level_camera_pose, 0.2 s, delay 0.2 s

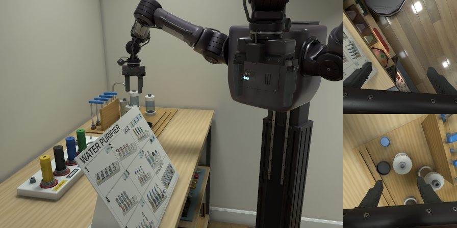R -194 388 1545, -4 100 -6, -85 0 53, 67. L 192 186 670, 0 100 0, 68 0 -74, 110. Base. Camera 1363, -1 32 95, 100 2 0
R451597636496600494415500553067 L548546418500600500568500426110 B500500500

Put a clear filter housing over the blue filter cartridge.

R461599660498600497409500541067
